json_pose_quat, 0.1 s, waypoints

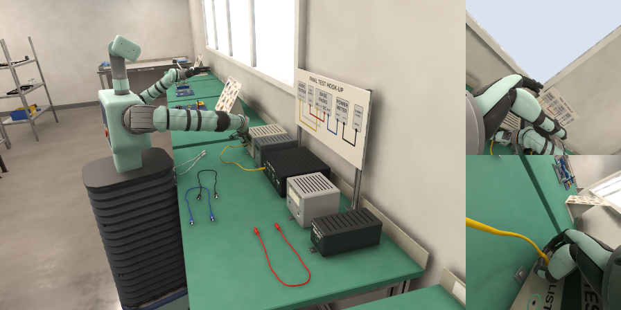R 609 4 887, 25 -7 -96, 24 97 0, 0, tips 15 31 90, 15 49 92, 6 38 52. L 468 196 1311, -2 -98 18, -100 2 3, 81, tips 13 10 103, 18 -89 104, 3 -89 105. Base. Camera -135 -1375 1553, 40 82 -42, 88 -46 -7
{"right": {"position": [0.609, 0.004, 0.887], "rotation": [0.132, 0.118, 0.984, -0.018], "gripper": 0.000, "thumb": [0.015, 0.031, 0.090], "index": [0.015, 0.049, 0.092], "middle": [0.006, 0.038, 0.052]}, "left": {"position": [0.468, 0.196, 1.311], "rotation": [0.555, 0.457, -0.450, 0.529], "gripper": 0.081, "thumb": [0.013, 0.010, 0.103], "index": [0.018, -0.089, 0.104], "middle": [0.003, -0.089, 0.105]}, "base": [0.000, 0.000, 0.000]}

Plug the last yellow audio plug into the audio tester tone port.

{"right": {"position": [0.607, 0.004, 0.888], "rotation": [0.133, 0.117, 0.984, -0.016], "thumb": [0.017, 0.047, 0.080], "index": [0.019, 0.031, 0.080]}, "left": {"position": [0.467, 0.195, 1.311], "rotation": [0.553, 0.459, -0.451, 0.530]}, "base": [0.000, 0.000, 0.001]}
